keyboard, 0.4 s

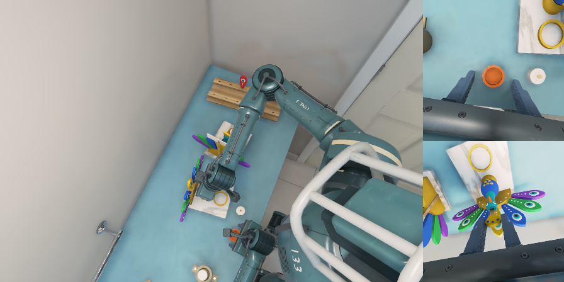R -73 995 242, -33 93 13, -36 0 -93, 27. L 45 1111 83, -31 94 15, 46 1 89, 64. Base. Camera 1163, -4 93 37, 100 4 0

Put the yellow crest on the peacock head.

R> f16 x27
